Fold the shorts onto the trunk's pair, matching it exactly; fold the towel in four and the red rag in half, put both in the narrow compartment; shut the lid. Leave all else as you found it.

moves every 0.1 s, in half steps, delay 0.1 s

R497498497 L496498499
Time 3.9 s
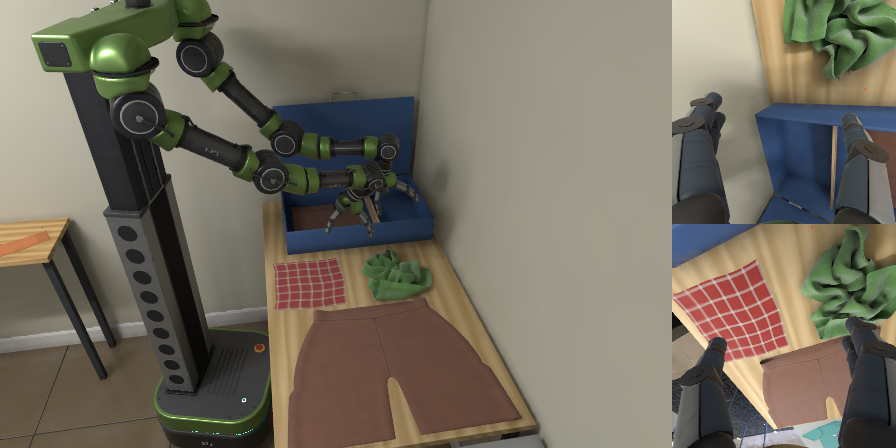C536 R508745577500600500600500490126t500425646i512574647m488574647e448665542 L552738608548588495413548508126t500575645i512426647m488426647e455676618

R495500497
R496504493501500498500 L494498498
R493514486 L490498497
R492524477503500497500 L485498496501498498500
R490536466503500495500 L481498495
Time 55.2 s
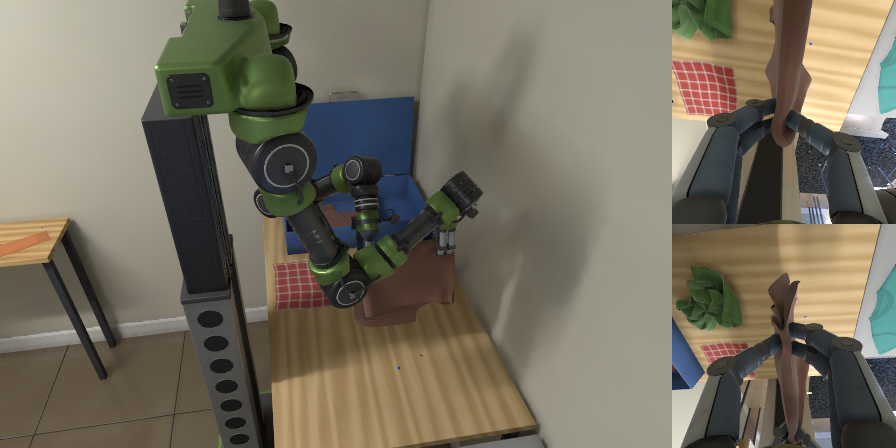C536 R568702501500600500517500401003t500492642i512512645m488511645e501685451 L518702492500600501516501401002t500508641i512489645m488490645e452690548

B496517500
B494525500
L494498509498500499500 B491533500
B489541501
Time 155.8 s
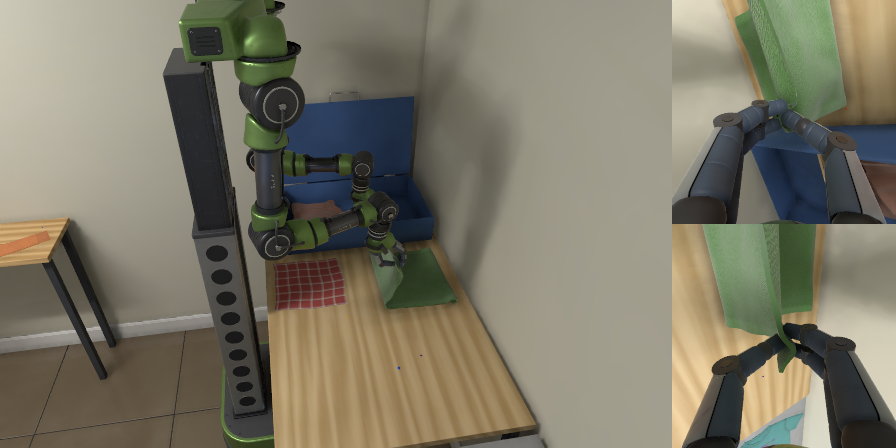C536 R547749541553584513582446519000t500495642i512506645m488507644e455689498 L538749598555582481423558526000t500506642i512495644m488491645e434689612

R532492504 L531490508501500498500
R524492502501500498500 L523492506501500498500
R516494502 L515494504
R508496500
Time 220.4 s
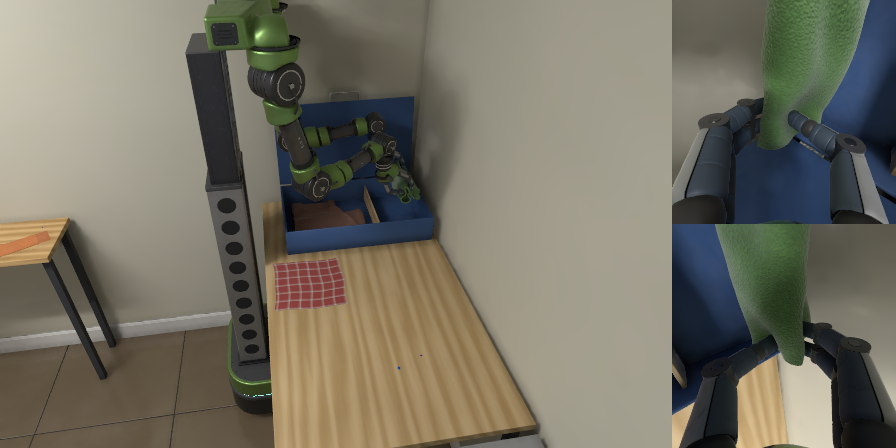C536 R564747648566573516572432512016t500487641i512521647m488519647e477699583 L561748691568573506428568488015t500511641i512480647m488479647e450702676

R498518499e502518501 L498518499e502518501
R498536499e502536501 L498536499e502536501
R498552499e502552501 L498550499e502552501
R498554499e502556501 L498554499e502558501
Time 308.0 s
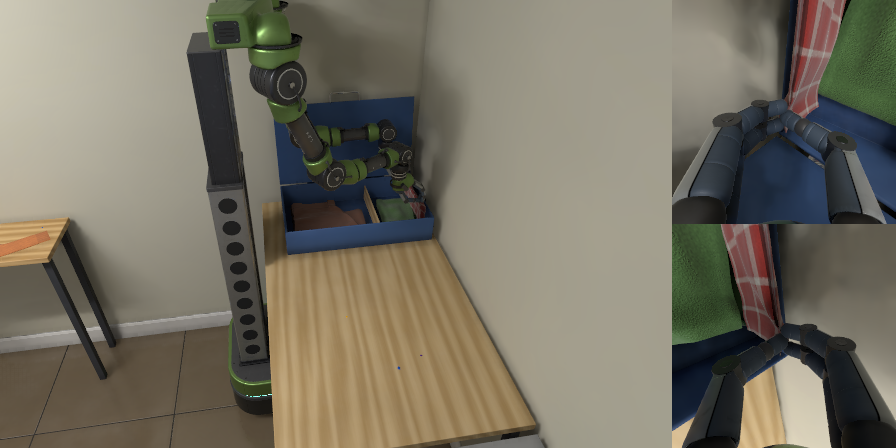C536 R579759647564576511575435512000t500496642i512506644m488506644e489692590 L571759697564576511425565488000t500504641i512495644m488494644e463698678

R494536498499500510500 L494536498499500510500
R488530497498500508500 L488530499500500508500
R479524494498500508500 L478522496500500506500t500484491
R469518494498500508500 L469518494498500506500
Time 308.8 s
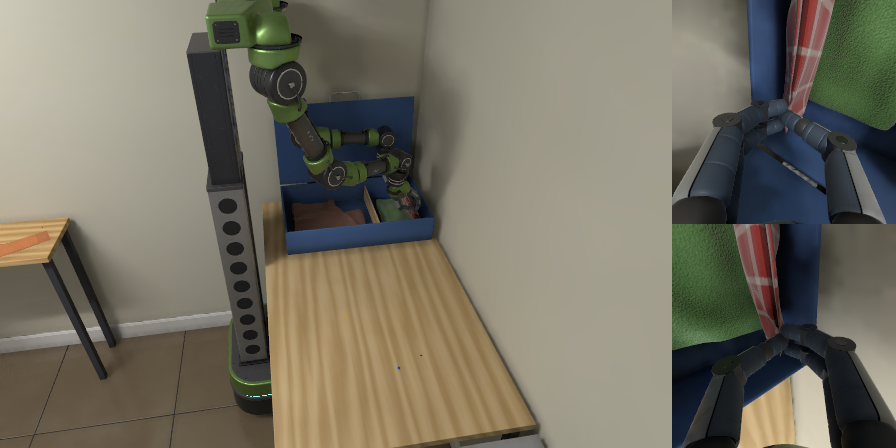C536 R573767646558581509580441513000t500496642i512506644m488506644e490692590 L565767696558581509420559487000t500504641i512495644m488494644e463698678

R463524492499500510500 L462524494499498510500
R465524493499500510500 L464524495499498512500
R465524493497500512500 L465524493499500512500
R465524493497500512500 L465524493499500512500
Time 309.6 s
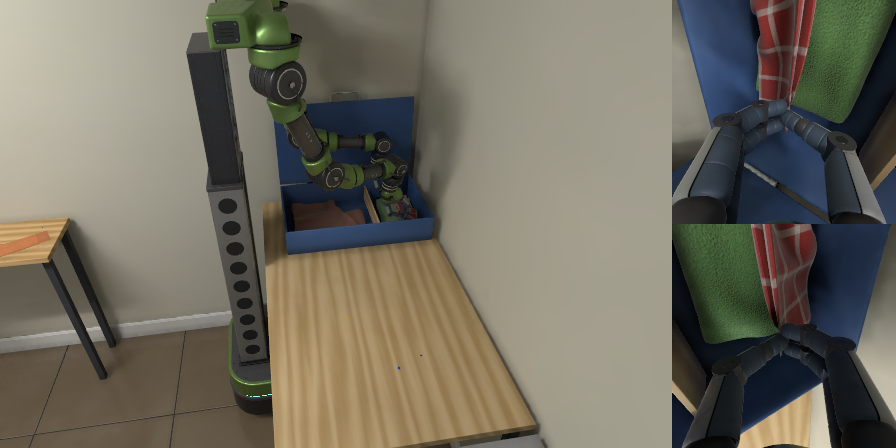C536 R563775644547588508587452514000t500496641i512506644m488506644e488693589 L555775694547588508413548485000t500504641i512495644m488494644e460699677

R471532492497500518500 L472532495497500518500
R477526494498500516500 L476526496498500516500
R481520495499500512500 L480520497499500512500
hold
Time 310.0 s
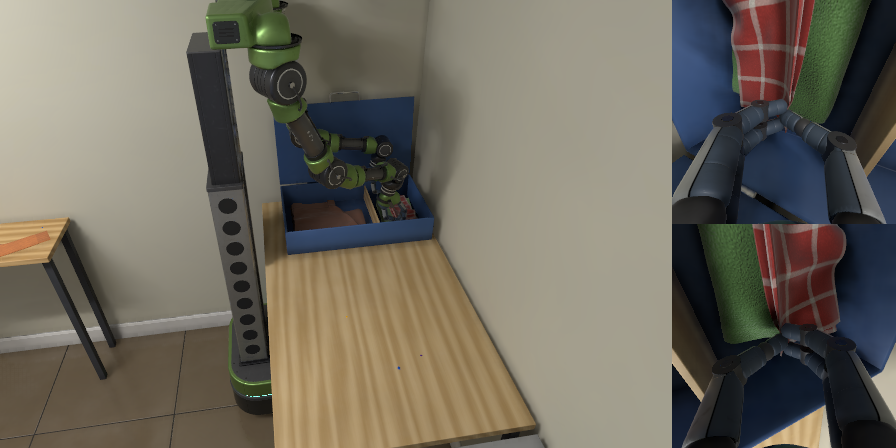C536 R559780643539592507591460515000t500496641i512506644m488506644e490692591 L551780694539592506409539485000t500504641i512495644m488494644e462698678

R493506496
hold
hold
hold
hold
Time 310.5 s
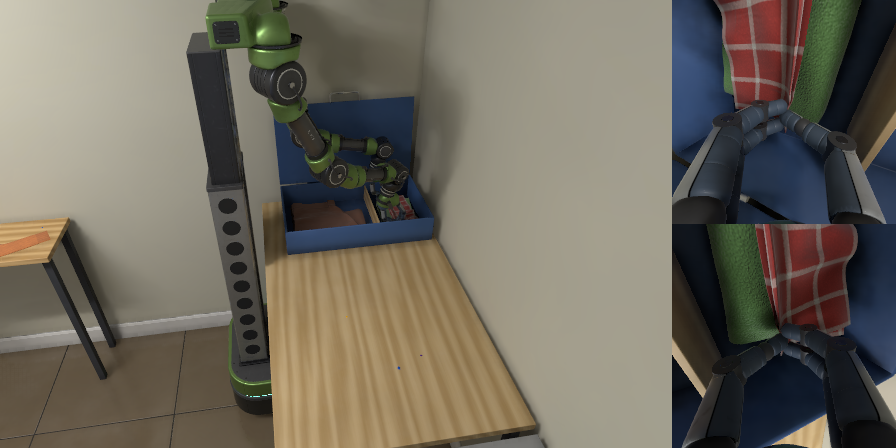C536 R558781643537593507591462515000t500496641i512506644m488506644e491691591 L550781693537593506409537485000t500504641i512495644m488494644e463698678

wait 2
R494500498499500502500 L494500498499500502500
R493502496499500504500 L492502498499500504500
R491504496498500506500 L490504497
R491504496t500516491 L490504497498500506500
R495502497499500504500t500510495i500492496m500492496 L494504498t500491495i500507496m500508496
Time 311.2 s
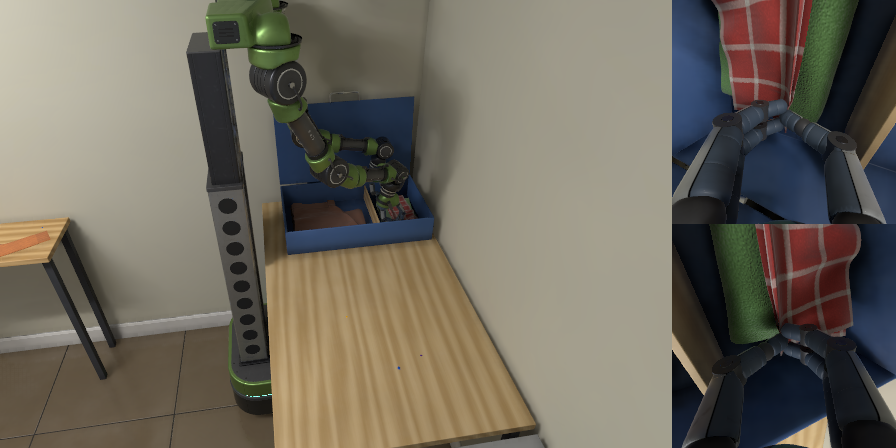C536 R557782643536593506592464515000t500496641i512506644m488506644e491691592 L549782693536593506408536485000t500504641i512495644m488494644e464698678

R499500498t500498501i500502500m500502500 L501500498t500503501i500497500m500499500
R502494499500500500500t500484504i500513503m500513502 L502494499501500498500t500516504i500486502m500488502
R502486499501500496500t500482504i500514503m500514502 L502486499501500496500t500518505i500486503m500486503
R501478498502500494500t500485503i500512502m500512502 L501478498502500494500i500488502m500488502
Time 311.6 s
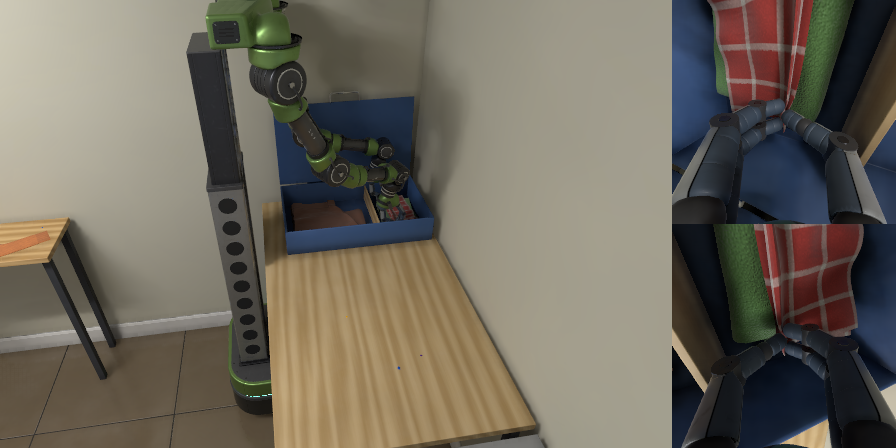C536 R557782643534594506593466515001t500492643i512510645m488510645e492691592 L549782693534594505407534484001t500509642i512490645m488491645e465697678

R496472499500500492500t500494501i500505501m500505501 L496470499502500492500t500505501i500495501m500495501
R494466498501500490500t500499500 L494466498503500490500i500499500
R492462498501500490500 L490462497503500490500
R488456497503500488500 L490456497503500488500
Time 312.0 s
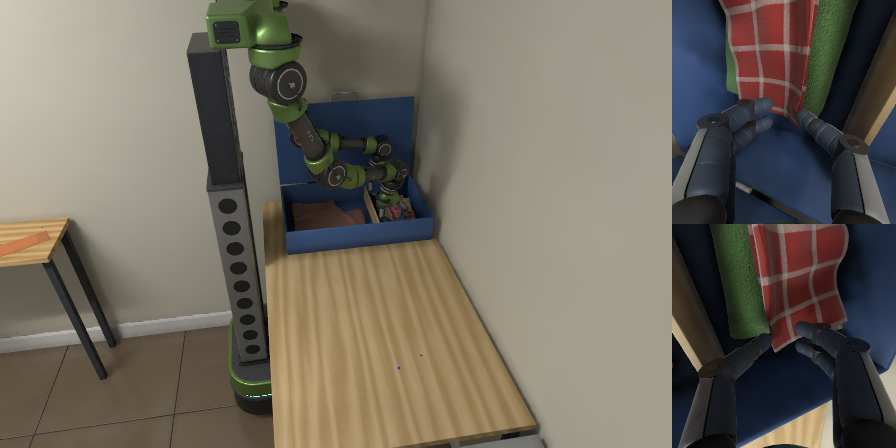C536 R557779643537593506591462515025t500478646i512520647m488520647e489692590 L549778693537593506409538485024t500521646i512480647m488480647e461698678

R486450496504500486500 L486450496502500486500
R485446496504500485500 L486446496503500482500
R483446495503498482500 L483446495503500482500
R485452496502500484500 L485452496502500484500
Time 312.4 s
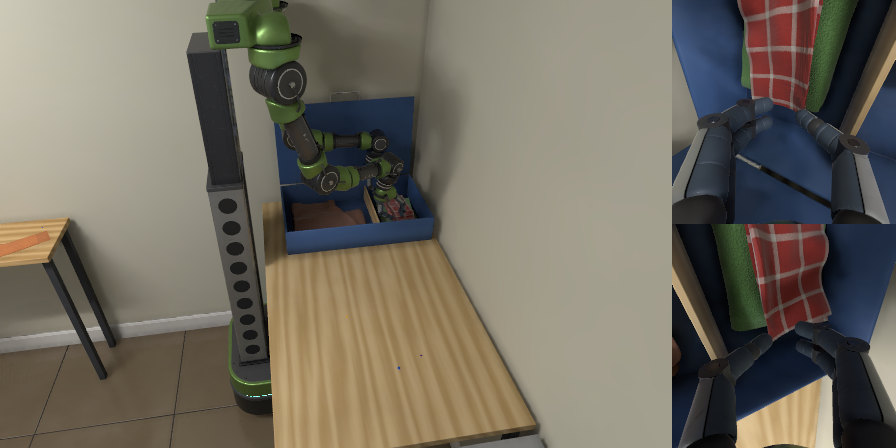C536 R556771643544590507589456514025t500478646i512520647m488520647e483695586 L547771693544590507412544485024t500521646i512480647m488480647e454700676

R486462496502500486500 L486460496503500488500
R492476498 L492476498502500492500
R496488499
hold
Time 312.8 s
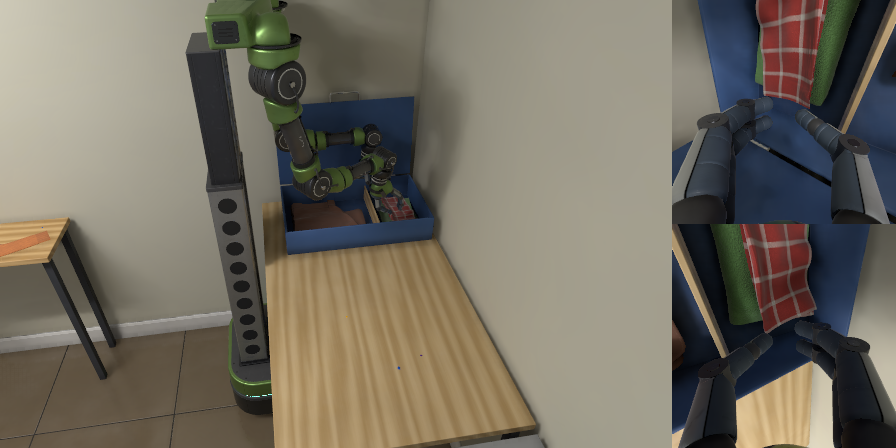C536 R554765642550586508585449514025t500478646i512520647m488520647e477698582 L545764693550586508415551486024t500521646i512480647m488480647e448701675

hold
hold
hold
hold
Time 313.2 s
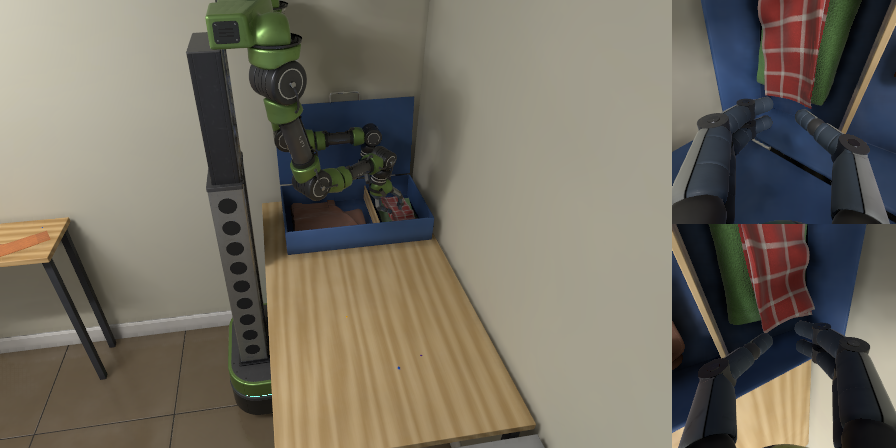C536 R554764642551586509584448514025t500478646i512520647m488520647e477698582 L546764693551586509415551486024t500521646i512480647m488480647e447701675

L499498498
R497498497
hold
L499498498
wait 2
R506506502499500504500t500501500i500498500m500499500 L505506497499500502500t500498499i500502499m500502499
R513516506498500508500t500506498i500494498m500495498 L514514495498500506500t500491497i500506498m500507498
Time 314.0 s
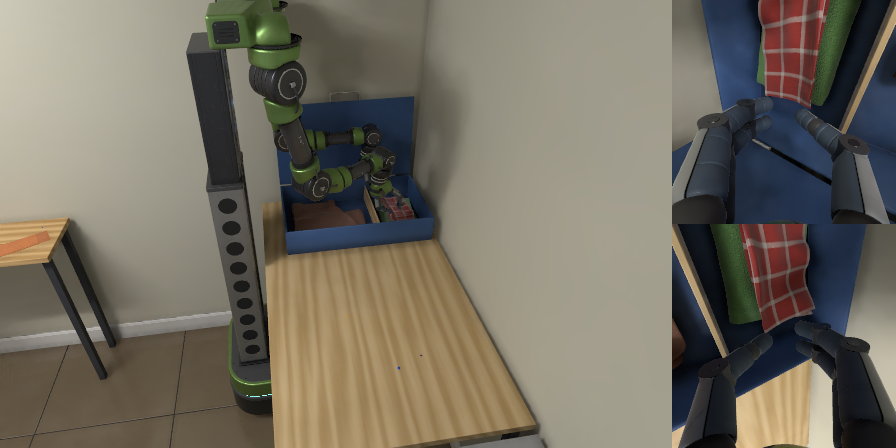C536 R554764642551586509584448514025t500478646i512520647m488520647e477698582 L546764692551586509415551486024t500521646i512480647m488480647e447701675

R524530511498500514500t500503500i500496500m500496500 L526528495498500514500t500495500i500504500m500505500
R531540514497500518500t500504500i500495500m500495500 L535538493497500518500i500503501
R533548515497500520500t500503501i500496501 L535548493496500522500t500499501i500502501m500503501
R530550512496500522500t500504500i500495500m500495500 L531550494496500522500t500496500i500504500m500504500
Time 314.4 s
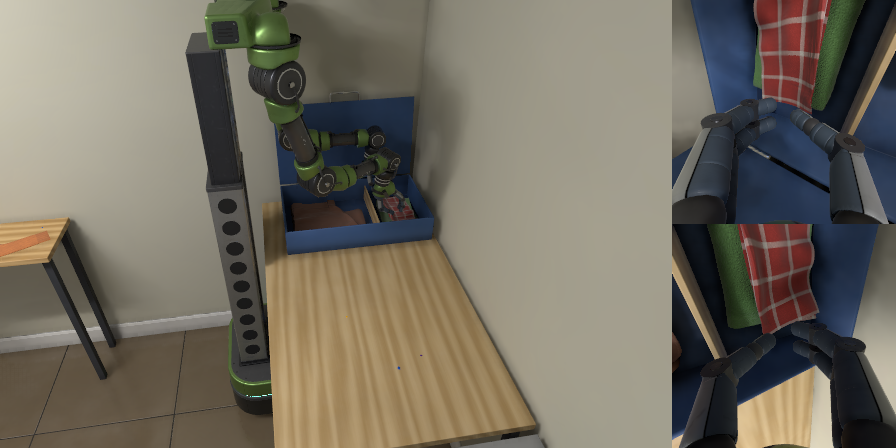C536 R557768643546589508587454515017t500482645i512516647m488516646e482696586 L549768692546588508413547486014t500516645i512484646m488485646e454700676

R519548507496500522500t500504500i500494500m500495500 L520550495496500522500t500496500i500505500m500505500
R512544503497500520500t500505500i500494499m500495500 L511550497497500520500t500496500i500505500m500505500
R504540499497500518500t500504500i500494500m500495500 L505546497497500518500t500496500i500504500m500505500
R501532498498500514500t500505500i500495500m500495500 L502538499496500514500t500496500i500505500m500505500
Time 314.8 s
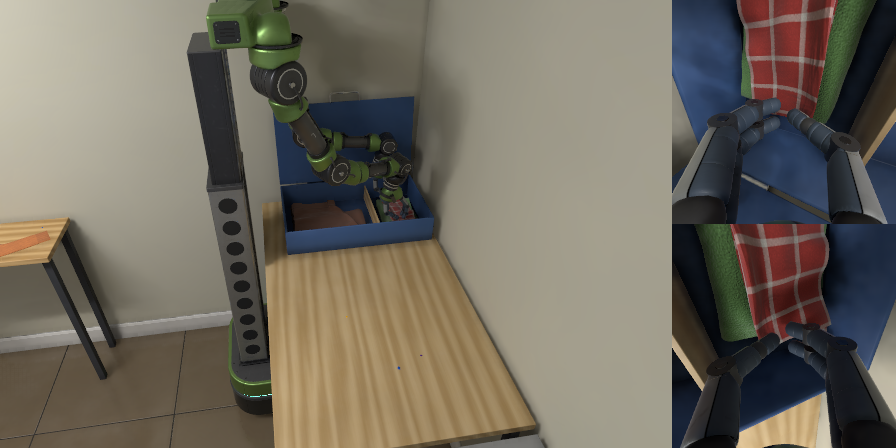C536 R561776645535593506592464515006t500487645i512509647m488511647e493690593 L553776691535593506408536485005t500512645i512489646m488489647e466697678

R494522498499500510500t500505500m500495500 L496526499497500510500t500496500i500505500m500505500
R486512496t500505500m500496500 L486514496498500506500t500496500i500505500
R475504493501500504500t500504498i500495498m500496498 L474506495499500504500t500495498i500504498m500504498
R467500491t500512494i500489495m500490495 L467502493t500488494i500510495m500510495
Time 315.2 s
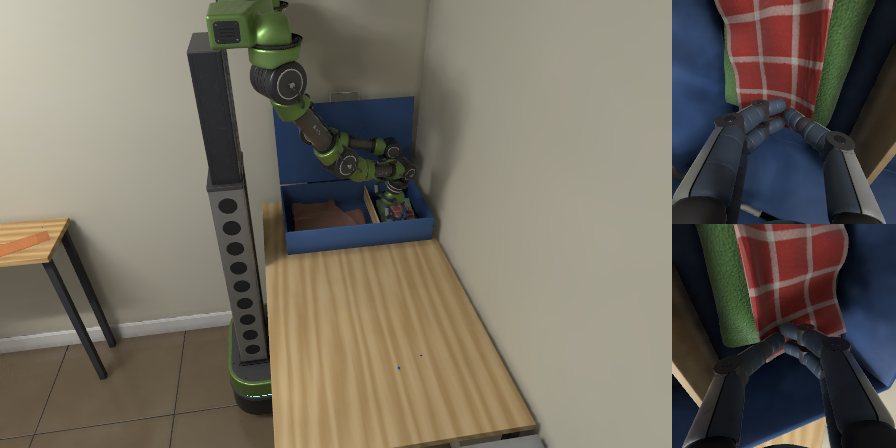C536 R561781645529596505594471516000t500493645i512505647m488505647e499686597 L553782691529596505406529484000t500507645i512494647m488495647e472695679

R467500493499500502500t500519489i500482491m500484492 L467500493499500502500t500480489i500516492m500517492
R472496495t500522486i500480489m500482490 L475496493t500486493i500511495m500512495
R485486496499500496500m500483491 L486482496501500496500t500494497i500505498m500506497
R499472498503500490500t500519488 L499468498503500490500m500506497
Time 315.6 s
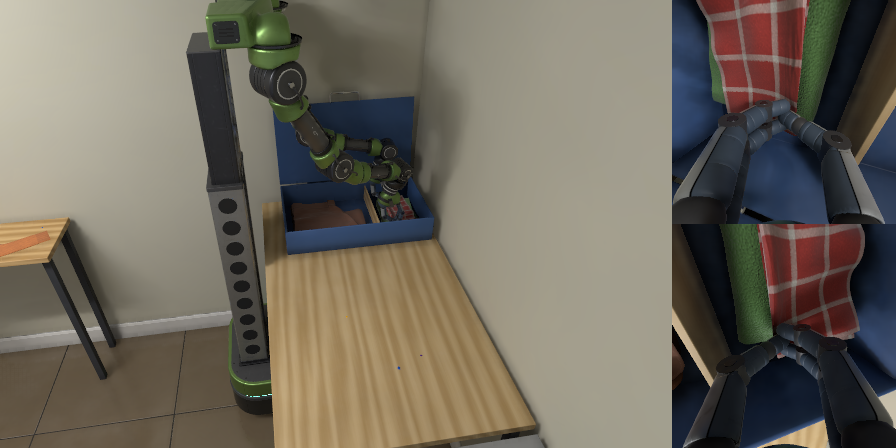C536 R556781644528596505595472516000t500498643i512501645m488501645e495688595 L548782690528596504405528484000t500502643i512498645m488498645e468697678

R504460499502500484500 L504454499504500485500t500485491i500512494m500513493
R506458500503500482500m500485492 L506452500505500483500t500479487i500516491m500518490
R504466499i500483491 L504462499i500516491
R502480499502500492500 L502478501502500492500t500483490i500514493m500515492
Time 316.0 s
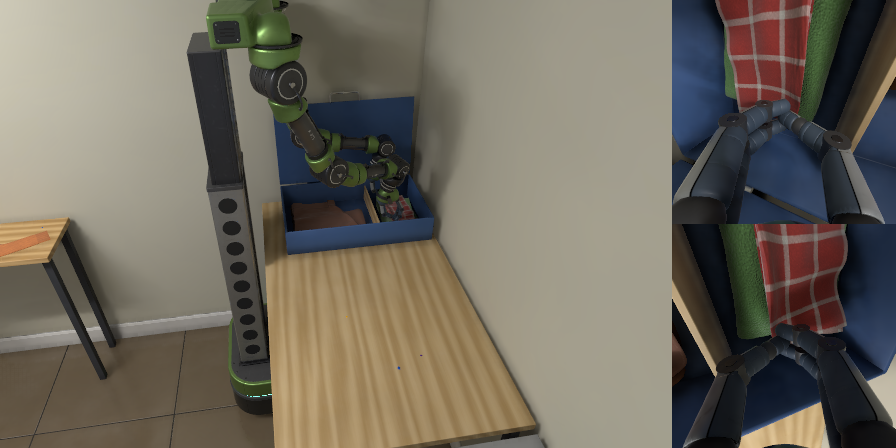C536 R556776644534594506593466516000t500498642i512500645m488501644e490692591 L548777690534594506407534485000t500501642i512498645m488499645e462698677

Ri500485491 Lt500490494i500508496m500509495
Rt500517490i500487492m500486493 L500498500t500496498i500503499m500504498
Rt500510494i500492495m500492496 Lt500503501i500498501m500499501
Rt500504498i500497498m500497499 Lt500504501i500497501m500498501
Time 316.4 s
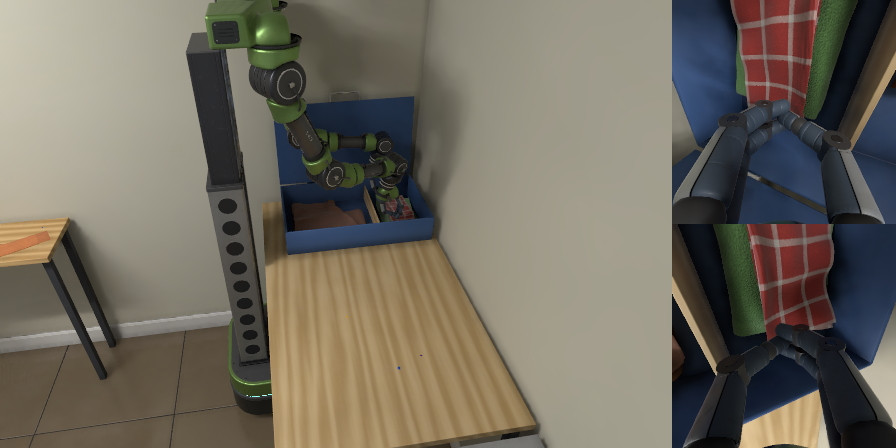C536 R557774644537593506591463515000t500498642i512500645m488501645e488693590 L549774690537593507408537485000t500502643i512498645m488498645e461699677

R502502499501500498500t500498500i500501500m500501500 L497494497499500498500
R513508497501500496500t500497501i500502501m500502501 L493486496500500494500
R528518497502500494500m500502501 L491476496501500488500
R543524495503500490500i500502500 L486466496503500482500
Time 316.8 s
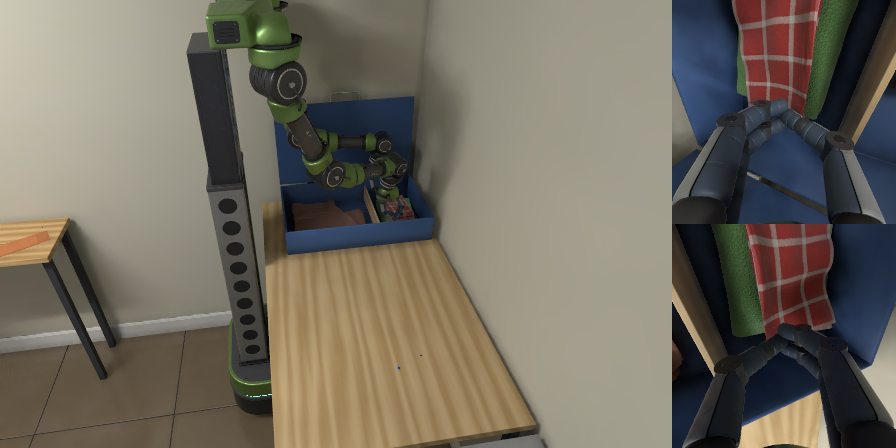C536 R557775644537593506591462515000t500495643i512502646m488503645e489692590 L549773690538592506409538485000t500505643i512495646m488497646e460699677

R547528496501500490500m500501500 L485458496503500480500
R547526496501500490500i500501500 L483456495504500478500i500501500
R546520500 L481456495505500481500
R544512499502500494500 L481462495505500483500
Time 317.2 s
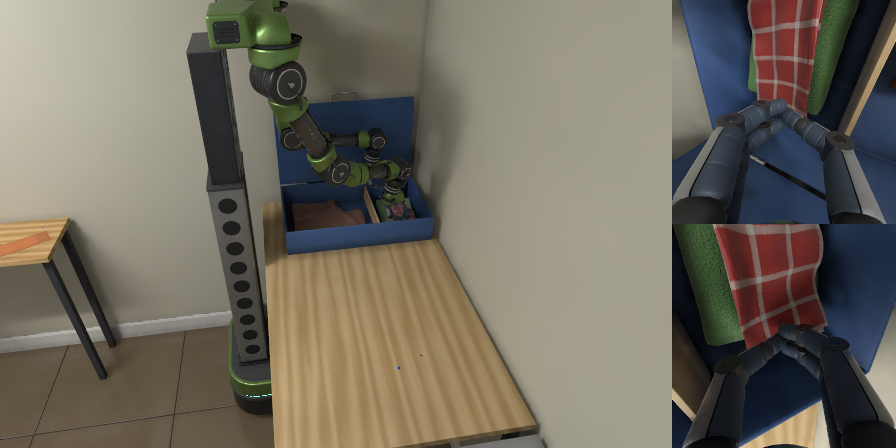C536 R565779644542591507589458515000t500495643i512503646m488504646e493690593 L547768690546588508413547485000t500505643i512495646m488497646e451700676

R546506500502500494500 L483464495504500485500m500500499
R546502500502500494500 L483468495502500484500t500500501
R545500502t500508496i500492497m500493497 L481468495502500484500t500499500
R541500502501500496500t500517491i500485493m500486493 L481468495502500486500m500501500
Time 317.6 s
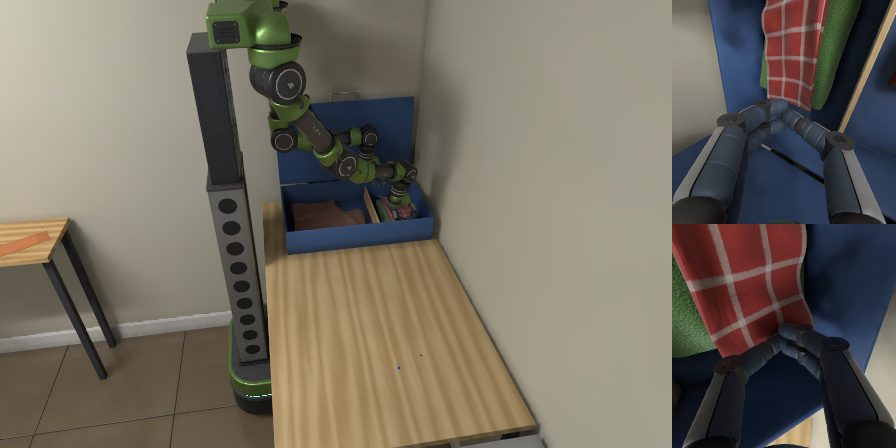C536 R572781644545589507588455515000t500495643i512503646m488504646e500685596 L545762689554583509418555486000t500506644i512495646m488497645e443701674

R534498503502500494500t500520487i500482490m500483491 L480468497502500486500i500501499
R525498500t500519488 L480470497503500488500
R515488500502500494500t500518489 L483474495503500488500m500501500
R501468498502500492500t500517490i500484491 L485478496503500490500
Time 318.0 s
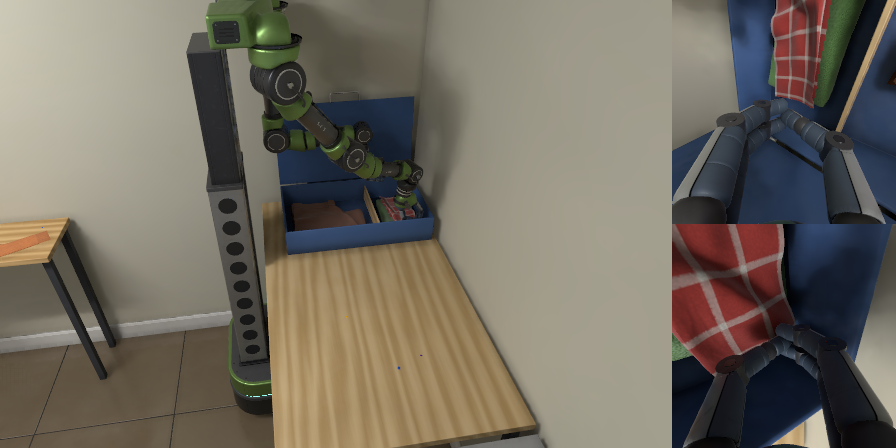C536 R578781645547588508587453514000t500499641i512500645m488501644e506681599 L542757689560579510422561487000t500505644i512495646m488496646e436701673

R490448499501500490500i500483491 L486482496502500492500
R484434500501500490500 L488486497502500494500
R485440500500500492500t500518490
R490460499t500515491i500487492m500487493
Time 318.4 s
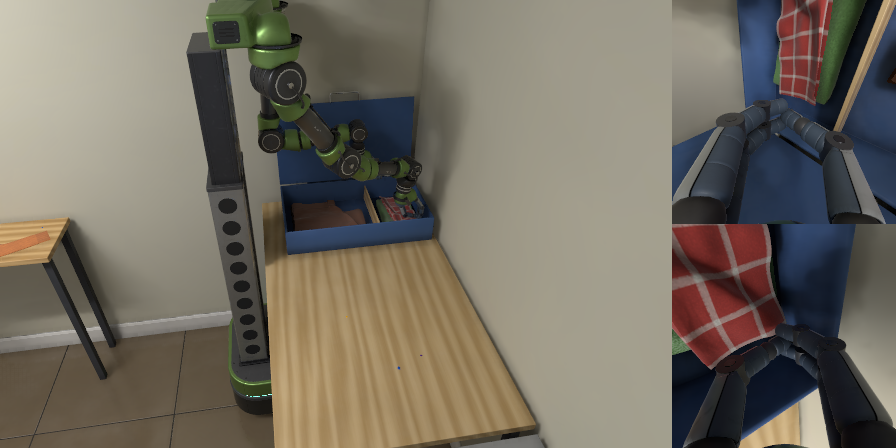C536 R578775645551586508585449514000t500499641i512499645m488501644e500686595 L540754689564576511425565488000t500505644i512495646m488497646e432701673

Rt500509495i500492495m500492496
Rt500503498i500497498m500497498 Lt500499500i500501500m500502499
Rt500497501i500502500m500502500
Rt500496502i500503501m500503501
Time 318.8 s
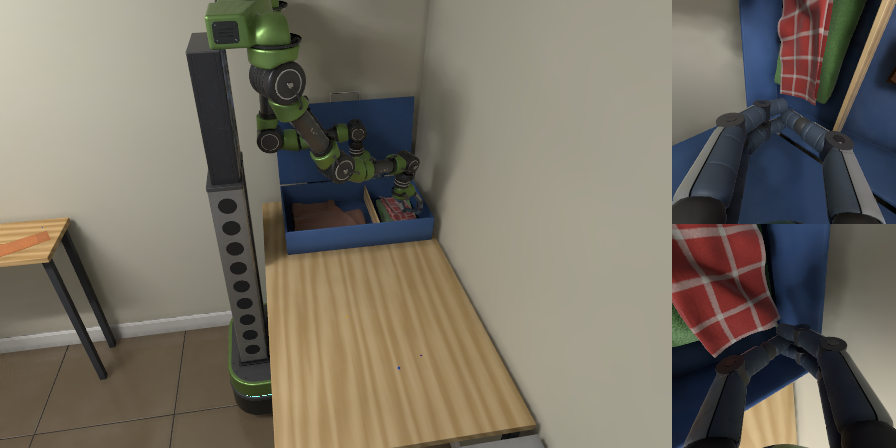C536 R577770645552585508584447514000t500498642i512501645m488502645e496688593 L540754689565576511425565488000t500505644i512495646m488497646e431701673

R496494499501500498500 L496498499
R490482497502500494500t500497501 L486498496t500501501i500499500m500499500
R485464496503500488500 L474498495t500504501i500497500m500496500
R477444494505500483500 L453500492t500508501i500494500m500492500
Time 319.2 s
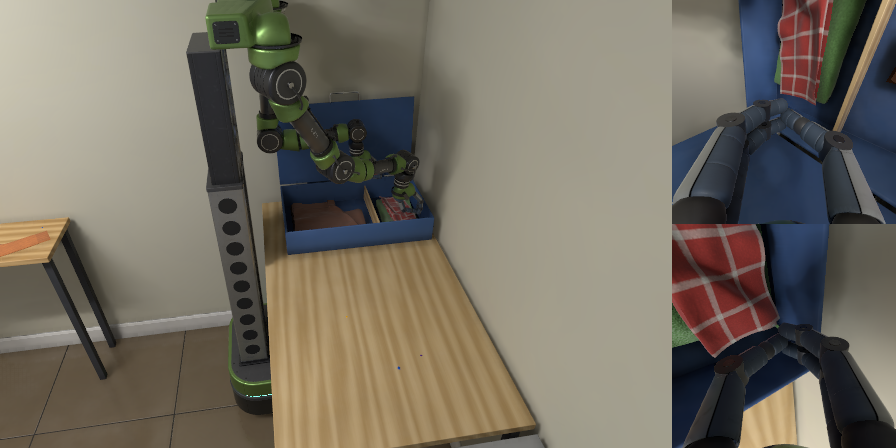C536 R577769645553584509583446514000t500496643i512503646m488504646e495689593 L539754689564576511425565488000t500505644i512495646m488497646e431701673

R469428492504500478500 L429502487499500502500t500506501m500494501
R467422491505498474500t500497501i500503501m500502501 L403504485t500506501i500494501m500493501
R463420490505496474500t500493501i500508501m500506501 L387504483499500504500t500504500i500495500m500495500
R463420490507492473500t500491502i500510501m500509501 L371504480499500504500t500505500i500495500m500495500
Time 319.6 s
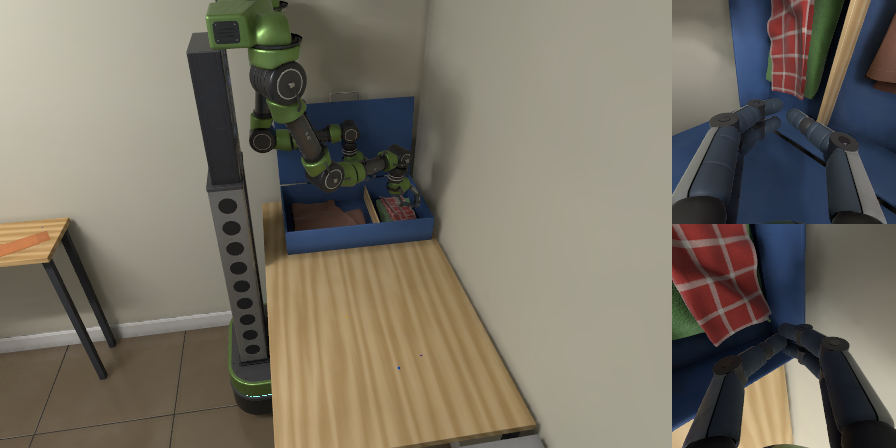C536 R573760645561578510577438513000t500494643i512504646m488504646e486694587 L530754687564576511425565488006t500512645i512489646m488489647e422699671

R462420488507488473500 L363504478499500504500
R460420487508484471500t500495501i500506500m500506500 L355506476499500504500t500504500i500496500m500496500
R458420485508480471500t500496500i500505500m500505500 L355504476499500504500t500504500i500496500m500496500
R460422485507480473500t500497500i500503500m500503500 L357506477499500504500
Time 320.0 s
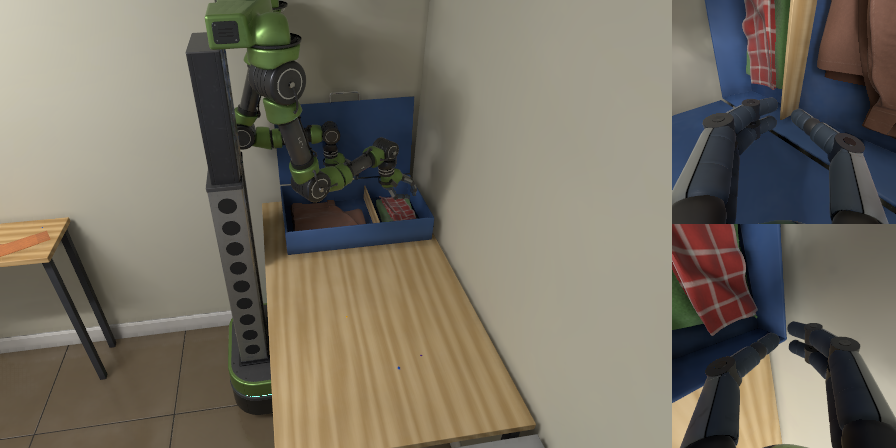C536 R568747643571568517567427515010t500486645i512513647m488513647e475698580 L510755684562577510424563487016t500517645i512484646m488484647e403694669

R460426485507478475500t500497500i500503500m500504500 L365504479499500504500t500504500i500496500m500496500
R466436487506480477500m500502500 L381504481499500504500
R470444488506482479500t500497501i500503500m500503500 L396502485t500504500i500496500m500496500
R477458492506486485500 L421502487
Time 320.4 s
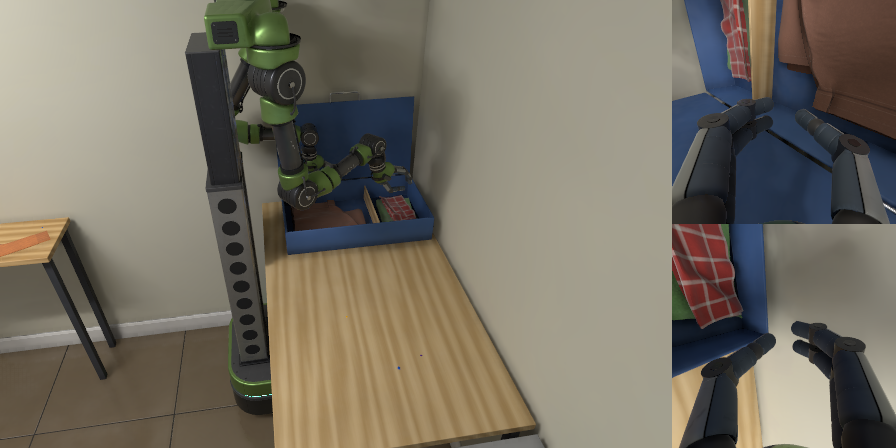C536 R562735641577557528554418519018t500482645i512517647m488517647e465701571 L488756681561579510422561487024t500522645i512480646m488480646e384683666

R485470494505490489500t500499500 L444502492501500502500
R491482496 L468502496
R497492497501498496500
L494500498
